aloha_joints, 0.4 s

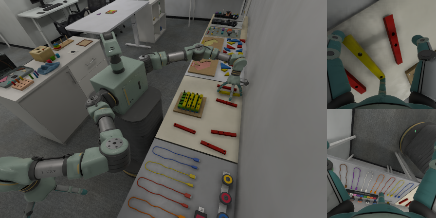R joints 105 24 66 111 26 126 -94, 165 -586 198, 0 0 -100, 0 100 0, 142, tips 0 -108 127, 96 55 129, -96 55 129. L joints 97 47 -113 44 -82 95 -116, 603 435 39, 7 -35 -93, 18 -92 36, 142, tips 0 80 146, 81 -41 141, -80 -41 142. Torso joints 249. Base. Camera 621 -488 838, -36 55 -75, 87 49 -5
[1.692, 0.817, -1.965, 0.764, -1.423, 1.664, -2.029, 1.00, 0.000, 0.080, 0.146, 0.081, -0.041, 0.141, -0.080, -0.041, 0.142, 1.839, 0.417, 1.149, 1.934, 0.448, 2.204, -1.645, 1.00, 0.000, -0.108, 0.127, 0.096, 0.055, 0.129, -0.096, 0.055, 0.129, 0.249, 0.000, 0.000, 0.000]

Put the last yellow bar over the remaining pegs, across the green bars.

[1.919, 0.892, -2.051, 1.027, -1.466, 1.779, -2.057, 1.00, 0.000, 0.080, 0.146, 0.066, -0.038, 0.147, -0.066, -0.038, 0.147, 1.839, 0.417, 1.149, 1.935, 0.448, 2.203, -1.646, 1.00, 0.000, -0.109, 0.127, 0.096, 0.055, 0.128, -0.096, 0.055, 0.128, 0.249, 0.000, 0.000, 0.000]
